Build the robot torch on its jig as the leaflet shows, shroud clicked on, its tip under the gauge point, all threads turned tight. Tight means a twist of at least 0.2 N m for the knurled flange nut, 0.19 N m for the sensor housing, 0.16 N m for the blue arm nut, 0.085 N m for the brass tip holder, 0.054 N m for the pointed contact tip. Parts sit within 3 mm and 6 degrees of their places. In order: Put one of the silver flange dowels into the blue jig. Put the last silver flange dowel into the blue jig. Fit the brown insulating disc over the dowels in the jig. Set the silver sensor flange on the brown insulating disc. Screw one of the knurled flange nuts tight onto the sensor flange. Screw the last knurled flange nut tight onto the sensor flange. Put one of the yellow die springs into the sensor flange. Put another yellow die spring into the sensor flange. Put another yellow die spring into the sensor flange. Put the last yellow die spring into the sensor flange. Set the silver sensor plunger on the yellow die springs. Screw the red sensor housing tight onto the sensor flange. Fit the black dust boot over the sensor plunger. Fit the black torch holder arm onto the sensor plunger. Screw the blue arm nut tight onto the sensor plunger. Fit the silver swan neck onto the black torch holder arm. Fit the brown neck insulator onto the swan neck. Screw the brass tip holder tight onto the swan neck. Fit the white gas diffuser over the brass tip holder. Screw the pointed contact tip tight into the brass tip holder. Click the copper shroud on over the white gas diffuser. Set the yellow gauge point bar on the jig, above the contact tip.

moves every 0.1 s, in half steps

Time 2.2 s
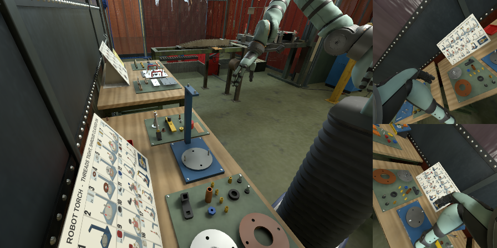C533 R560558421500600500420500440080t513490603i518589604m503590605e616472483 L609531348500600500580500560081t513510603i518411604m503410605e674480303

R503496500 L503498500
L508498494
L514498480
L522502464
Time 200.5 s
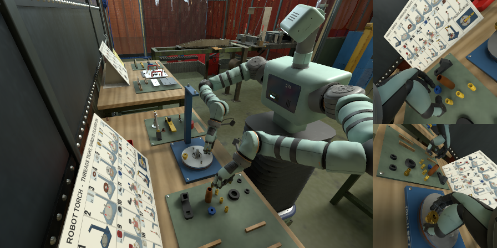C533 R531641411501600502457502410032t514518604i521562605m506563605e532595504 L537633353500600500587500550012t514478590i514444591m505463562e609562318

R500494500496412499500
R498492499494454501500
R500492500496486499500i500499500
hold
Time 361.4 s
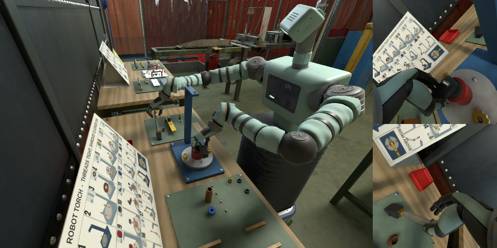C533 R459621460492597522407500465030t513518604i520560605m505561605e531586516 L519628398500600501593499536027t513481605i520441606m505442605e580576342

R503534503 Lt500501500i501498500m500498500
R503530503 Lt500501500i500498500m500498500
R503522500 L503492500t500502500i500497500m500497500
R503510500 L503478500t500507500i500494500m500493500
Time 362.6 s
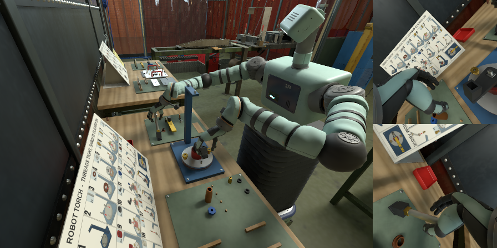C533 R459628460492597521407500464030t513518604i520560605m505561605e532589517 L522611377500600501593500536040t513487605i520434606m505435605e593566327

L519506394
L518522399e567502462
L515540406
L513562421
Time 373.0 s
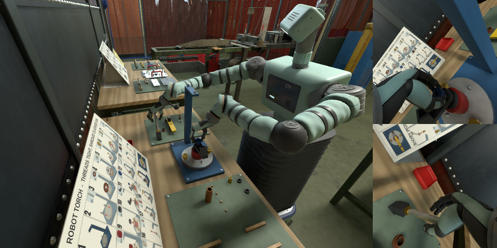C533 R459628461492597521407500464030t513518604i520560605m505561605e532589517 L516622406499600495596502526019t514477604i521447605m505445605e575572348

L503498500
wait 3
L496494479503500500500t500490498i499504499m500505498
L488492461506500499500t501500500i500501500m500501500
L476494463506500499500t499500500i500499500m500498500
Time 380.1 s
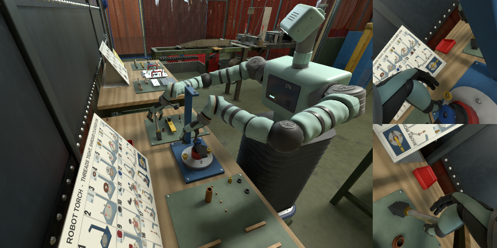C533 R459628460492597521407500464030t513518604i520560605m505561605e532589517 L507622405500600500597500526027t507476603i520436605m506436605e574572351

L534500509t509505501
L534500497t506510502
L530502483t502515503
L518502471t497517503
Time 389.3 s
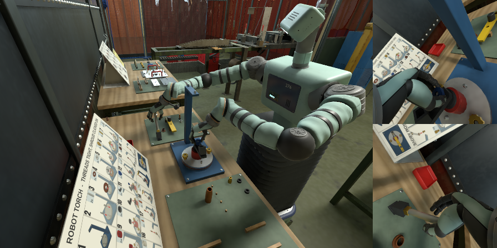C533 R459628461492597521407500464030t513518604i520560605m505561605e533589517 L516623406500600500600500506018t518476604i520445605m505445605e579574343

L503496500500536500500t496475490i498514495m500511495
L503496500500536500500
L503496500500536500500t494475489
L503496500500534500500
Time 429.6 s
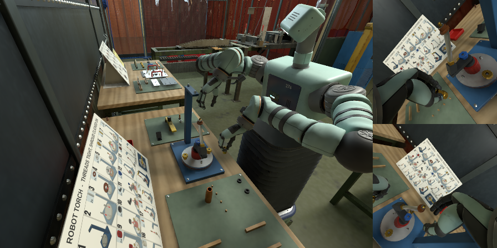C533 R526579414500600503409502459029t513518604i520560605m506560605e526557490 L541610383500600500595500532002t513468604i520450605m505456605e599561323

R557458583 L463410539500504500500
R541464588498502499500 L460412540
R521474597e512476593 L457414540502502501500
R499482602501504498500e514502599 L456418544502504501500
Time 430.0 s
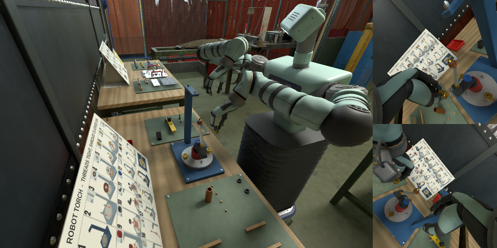C533 R533573434500600501408500460029t513518604i520560605m506560605e527547508 L531591391500600501596500529002t513468604i520450605m505456605e591550331

R480490603 L452420546502504501500
R470500600501502498500 L449438546500504503500
R467510597501502498500e536544602 L449468549499504502500
R462526590 L459494541t501490497i499509497
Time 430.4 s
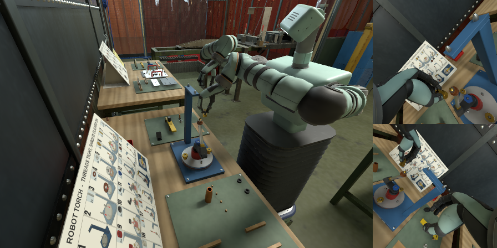C533 R526574456501600501408501461029t513518604i520560605m506560605e534553531 L520580402500600501596500527002t513468604i520450605m505456605e581544342

R460544581500504500500 L474512525502502501500t501489496i499510496m500502499
R461562566 L490516510t501487496
R463574552e540578549 L500508500t501490497i498509497
R465580543e538584536 Lt502492498m500501500
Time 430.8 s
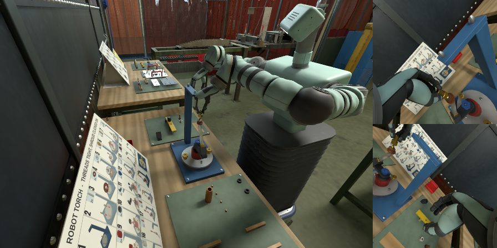C533 R516589470501600500407501463029t513518604i520560605m506560605e544568548 L517583404500600502597500526001t512467604i521451605m505456605e578546345

R464582541502502501500e538580529
R464584541e541578523
R464584541e543574520 Lt503491497i498508497
R464586541500502503500e545572514
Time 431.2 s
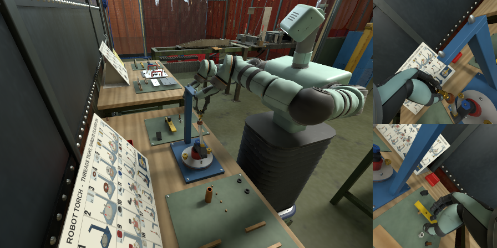C533 R508609479501600501407501463029t513518604i520560605m506560605e553585554 L517583405499600502597500526002t512468605i521451605m505456605e578546345

R464586541e545568508
R464584541500502500500e542562503
R464584541
R467580537499502502500
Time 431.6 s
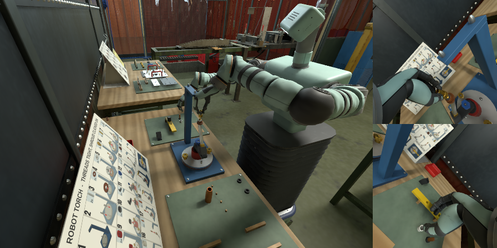C533 R499628489501600500407501464029t513518604i520560605m506560605e563598556 L517583404499600502597500526002t512468604i521451605m505456605e578546345

R471570533
R475556524500502503500
R485540516
R491522508
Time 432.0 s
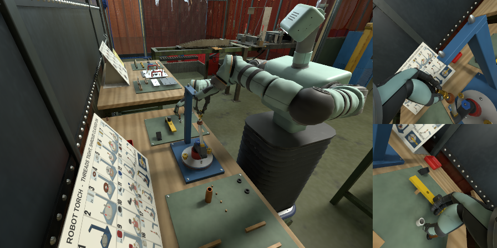C533 R494640494501600500406501465029t513518604i520560605m506560605e568604555 L517583404499600502597500526002t512468604i521451605m505456605e578546345

hold
R501498498
hold
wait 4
R504496495
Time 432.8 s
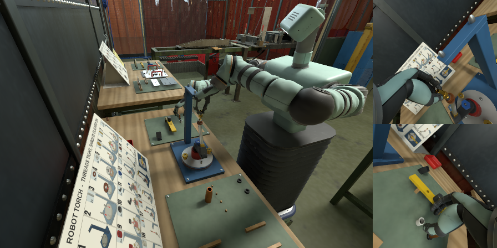C533 R494640494500600500406500465029t513518604i520560605m506560605e568604555 L517583404499600502597500526002t512468604i521451605m505456605e578546345

L504496498t504491497m500500499
R503496497
hold
hold
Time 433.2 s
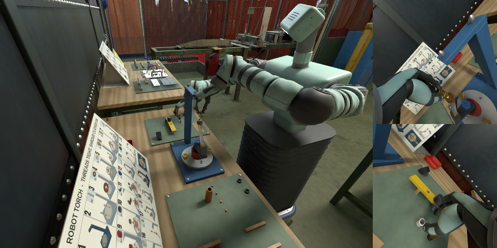C533 R494640494500600500406500465029t513518604i520560605m506560605e568604554 L517583404499600502597500526002t513468605i521451605m505455605e578546345

L504498498
R503498500 L503500497
Re502500491 Le499504502
R501498498e505496488 L503498500e502500504
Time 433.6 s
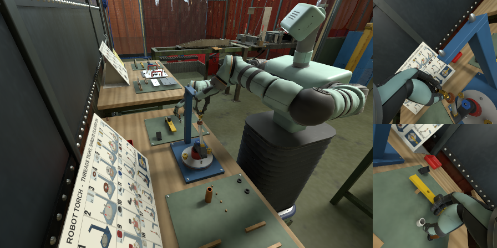C533 R494641494500600500406500465029t513518604i520560605m506560605e568605554 L517584404500600502597500526002t513468605i521451605m505455605e579546345

Re506488487 Le505494504
Re509486486 L504500498e507492504
Re510482485 Le507490504
Re511480483 Le508490506
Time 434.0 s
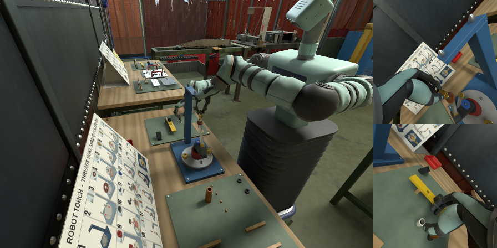C533 R494641494500600500406500465029t513518604i520560605m506560605e571601552 L517583404499600501597500526002t513468605i521451605m505455605e580543346

Re510480485 Le508488506
R504498498e508480484 L504498498e506488505
R503496500e506482487 Le506490505
Re505484488 L503496500e505490504
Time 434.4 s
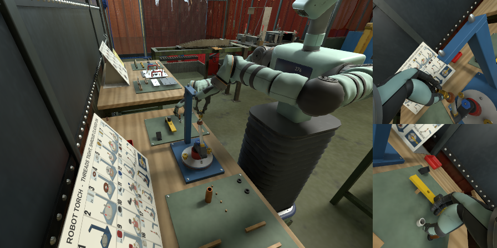C533 R494641494500600500406500465029t513518604i520560605m506560605e573596549 L518583404500600502597500526002t513468605i521450605m505455605e582540347

R501494498e503488490 L501496498e505494504
Re501492493
hold
R503496500
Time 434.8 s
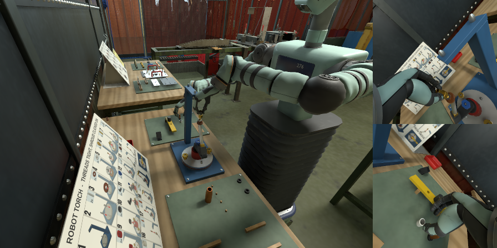C533 R494640494500600500406500465029t513518604i520560605m506560605e574594548 L517584404500600502597500526002t513468605i521450605m505455605e583539347

hold
hold
hold
L506498499499500504500
L507500498496500507500
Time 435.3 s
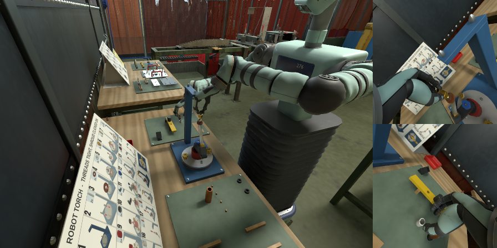C533 R494640494500600500406500465029t513518604i520560605m506560605e574594548 L517583404499600502597501526002t513468605i521450605m505455605e583539347

L505502497496500507500
L503506497
L501508498
L503508500
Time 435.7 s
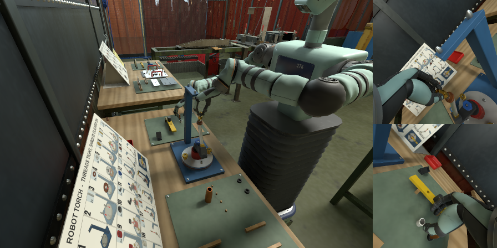C533 R494640494500600500406500465029t513518604i520560605m506560605e574594548 L517585404495600500596505526002t513468605i521450605m505456604e583541346

hold
hold
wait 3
L501498498500502500500
L501498498500510500500t502490497i498509497
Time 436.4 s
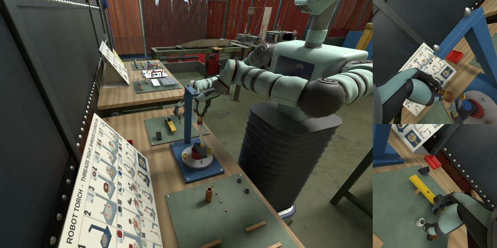C533 R494640494500600500406500465029t513518604i520560605m506560605e574594548 L517586404495600500597505525002t513468604i521450605m505456604e583541346

L504498498498542499500
L504498498497574500500t502489496
L504498498497590500500t502488496i497511496
L503498497497594500500t502487495i497512495m500501500
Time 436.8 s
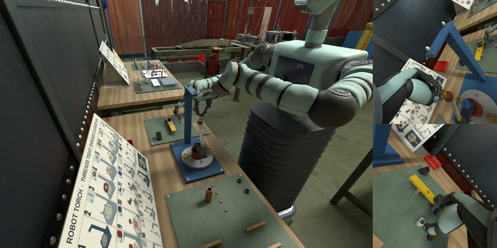C533 R494640494500600500406500465029t513518604i520560605m506560605e574594548 L518586404496600499597504478001t514467604i521450606m505456604e588546340

L503498497497592500500t501487495i497513495
L501498498497592500500
L500498500497592500500m501500501
L501500498497592500500
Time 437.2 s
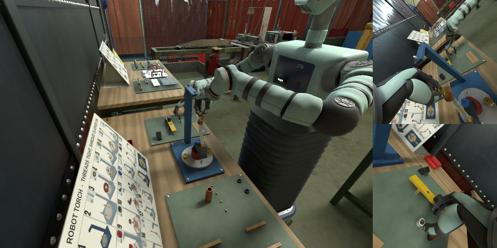C533 R494640494500600500406500465029t513518604i520560605m506560605e574594548 L518586404496600499566502425001t515467604i520450606m505457604e589550340

L503500500497594500500
L503500500496594499500
L503500500494592501500
L504500501496586499500t499486495m500498501
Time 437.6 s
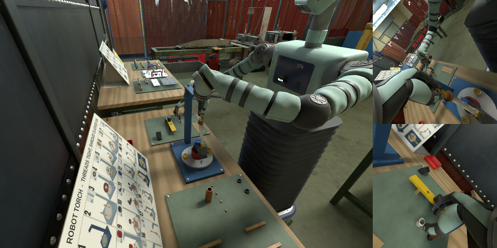C533 R494640494500600500406500465029t513518604i520560605m506560605e574594548 L517586404495600500501500400000t515467604i520450606m505458604e581552351

L504498501497554500500
hold
L504500498498504499500
hold
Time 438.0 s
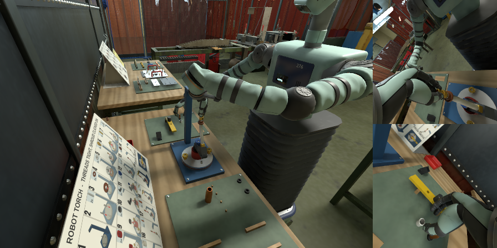C533 R494640494500600500406500465029t513518604i520560605m506560605e574594548 L517586404495600501469499405000t514467604i520450606m505457604e577550358

hold
L503498500500500500500
Lt499487495m500499501
hold
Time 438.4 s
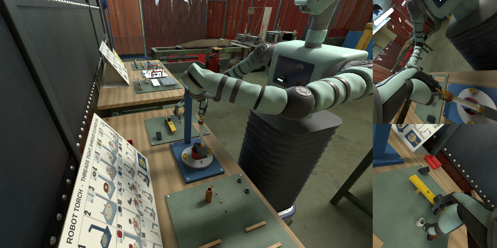C533 R494640494500600500406500465029t513518604i520560605m506560605e574594548 L517586404495600501468500405000t514467604i520450606m505457604e577550358

hold
L504496498500500500500
hold
hold
